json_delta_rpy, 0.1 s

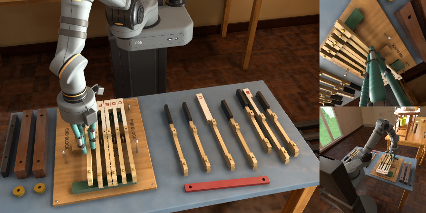R 526 -245 73, 2 -1 -100, 1 -100 1, 20. Base. Camera 1219 -150 840, -72 14 -67, 19 98 0

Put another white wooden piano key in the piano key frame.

{"arm": {"position": {"x": 0.0, "y": 0.0, "z": -2.5}, "grip": 0.09}}
